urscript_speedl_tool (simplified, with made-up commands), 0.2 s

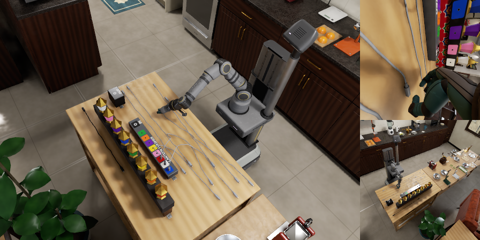R -32 1408 1137, -19 74 64, -91 11 -40, 14, tips 14 21 90, 15 58 92, 5 37 63. Base. Camera 1444, 4 80 60, 100 -5 0

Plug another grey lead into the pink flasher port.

speedl(in_tool([0.015, 0.004, 0.038, 0.00, 0.00, 0.00]), a=5)
rq_move(213)
set_thumb([0.000, 0.005, 0.000])
set_index([0.000, 0.000, 0.000])
set_middle([0.000, 0.000, 0.000])
set_base([0.000, 0.000, 0.00])
